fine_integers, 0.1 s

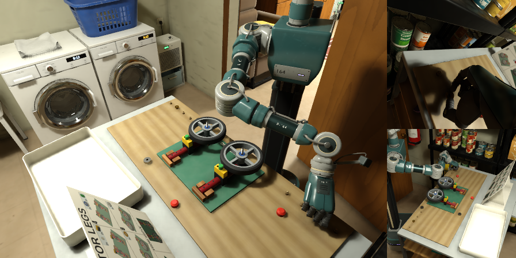R 547 225 16, 0 0 -100, 98 22 0, 5, tips 17 31 107, 19 60 109, 6 43 71, -10 40 63, -21 39 56. Base. Camera 1060 118 703, -67 -39 -64, -47 88 -5
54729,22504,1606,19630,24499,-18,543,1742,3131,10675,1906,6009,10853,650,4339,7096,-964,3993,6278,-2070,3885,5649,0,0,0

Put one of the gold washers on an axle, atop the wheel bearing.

54665,22370,3700,19621,24499,-9,0,1818,3576,10425,1952,5295,10485,651,4337,6868,-964,3995,6006,-1998,3932,5512,-1,-4,1
